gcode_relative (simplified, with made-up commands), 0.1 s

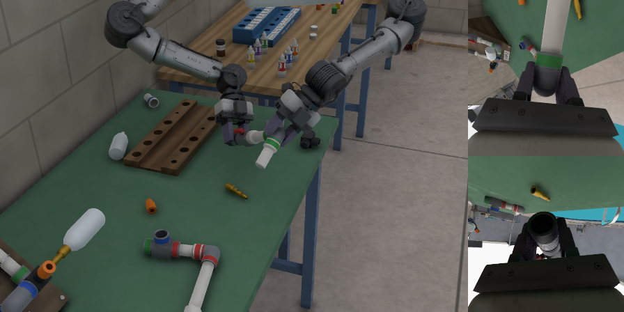R 460 -228 922, 76 -2 -65, -26 91 -33, 34. L 623 -146 1021, 13 -69 -72, 6 73 -69, 34. Base. Camera 1818 -355 1730, -84 7 -53, 10 99 -3

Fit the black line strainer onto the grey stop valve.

T1 G91 G1 X0.0 Y0.0 Z0.0 A0.0 B0.0 C0.0 S52.9
T2 G91 G1 X0.0 Y0.0 Z0.0 A0.0 B0.0 C0.0 S0.0
